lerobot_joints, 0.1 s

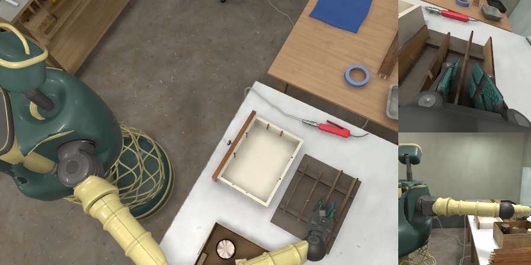R joints 94 69 71 71 147 42 -68, 897 -600 859, 60 53 -59, 66 -75 -1, 32. Torso joints 557. Base. Camera 509 -656 2260, 1 35 -94, 95 -30 -11
{"j1.pos": 94.4, "j2.pos": 68.8, "j3.pos": 70.8, "j4.pos": 71.2, "j5.pos": 146.8, "j6.pos": 42.5, "j7.pos": -68.0, "grip.pos": 29, "t1.pos": 556.5, "forward.pos": 0.0, "left.pos": 0.0, "turn_left.pos": 0.0}

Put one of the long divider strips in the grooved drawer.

{"j1.pos": 94.5, "j2.pos": 68.9, "j3.pos": 70.7, "j4.pos": 71.3, "j5.pos": 146.7, "j6.pos": 42.5, "j7.pos": -67.8, "grip.pos": 0, "t1.pos": 556.5, "forward.pos": -0.1, "left.pos": 0.0, "turn_left.pos": 0.0}
